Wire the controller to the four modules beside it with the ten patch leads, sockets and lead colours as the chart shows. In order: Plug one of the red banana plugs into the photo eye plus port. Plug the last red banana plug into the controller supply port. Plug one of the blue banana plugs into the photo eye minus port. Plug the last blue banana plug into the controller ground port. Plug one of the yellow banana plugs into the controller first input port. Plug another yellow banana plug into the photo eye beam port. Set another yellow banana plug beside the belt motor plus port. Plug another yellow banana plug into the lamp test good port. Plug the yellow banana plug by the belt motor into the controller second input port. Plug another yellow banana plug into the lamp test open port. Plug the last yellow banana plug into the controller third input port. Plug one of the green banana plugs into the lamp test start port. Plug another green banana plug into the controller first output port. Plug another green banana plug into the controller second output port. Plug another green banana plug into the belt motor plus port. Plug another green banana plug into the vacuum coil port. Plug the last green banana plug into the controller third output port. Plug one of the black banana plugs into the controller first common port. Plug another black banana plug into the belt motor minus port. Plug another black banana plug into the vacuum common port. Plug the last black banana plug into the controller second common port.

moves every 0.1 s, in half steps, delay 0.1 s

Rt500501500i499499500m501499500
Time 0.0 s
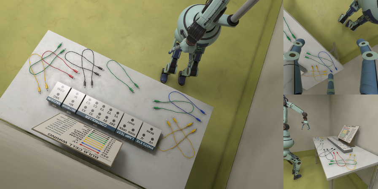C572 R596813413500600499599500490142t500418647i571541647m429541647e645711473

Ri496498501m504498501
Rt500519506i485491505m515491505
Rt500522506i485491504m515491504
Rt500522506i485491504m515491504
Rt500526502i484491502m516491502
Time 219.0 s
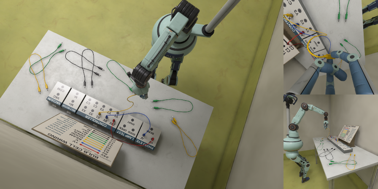C572 R528809346504600491597498523017t500527600i511502643m489503642e574725420

R517520488490494533500
R547556498490494533500
R565576505490494533500
R572582503490494533500
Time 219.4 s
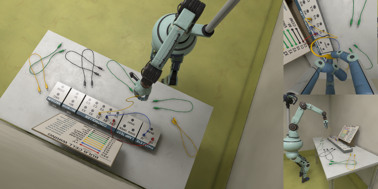C572 R530813344478596483593526526017t500527600i511502643m489503642e584720425

R575582498490494530500
R576580491489494528500
R578578483490494530500
R577570469492494528500
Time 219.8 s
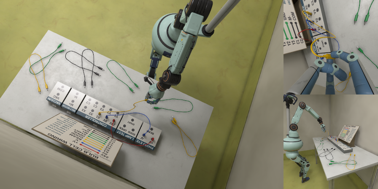C572 R543829343460588476584546527017t500527600i511502643m489503642e589720423

R574562452490494527500
R570550437489494526500
R567538426489496526500
R563532419490496527500
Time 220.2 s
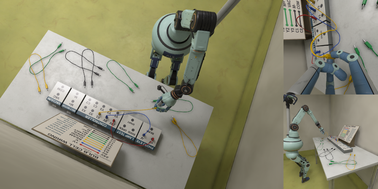C572 R559842333444576469572564527017t500527600i511502643m489503642e596728409

R554528419492494526500
R536528426492494523500
R515530436492496517500
R490528456496498510500
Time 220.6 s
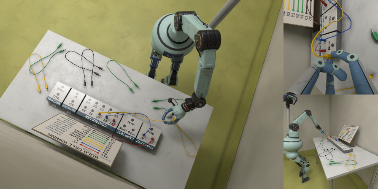C572 R571849316432563463557578525017t500527599i511502643m489503642e605743394

R471524475
R477514489
hold
hold
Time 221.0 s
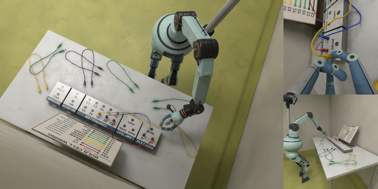C572 R567854309429559461554581524017t500527600i511502643m489503642e605750388

hold
R497500500
R494500500499500501500
R480502497496500504500
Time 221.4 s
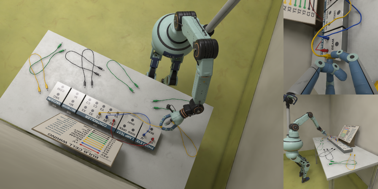C572 R567854309429559461554581524017t500527600i511502643m489503642e604750388

R462506496494500509500
R453510496494500511500
R453512496494500511500
R466514498494500509500
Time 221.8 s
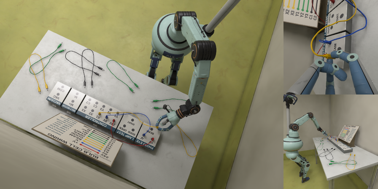C572 R560855308426553459549584521017t500527599i511502643m489503642e602753386

R479516499496498507500
R489510500
R497504500499500501500
R500500500
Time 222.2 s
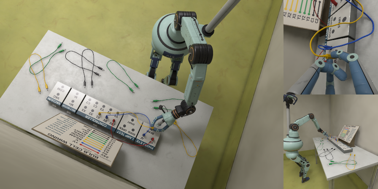C572 R554857307424548457545587519017t500527600i511502643m489503642e600756384

hold
hold
R500506500
R501512499
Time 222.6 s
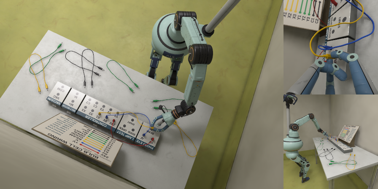C572 R554857307423548457544588519017t500527600i511502643m489503642e600756384

R501514499
R500514500
R500516500
R500516500
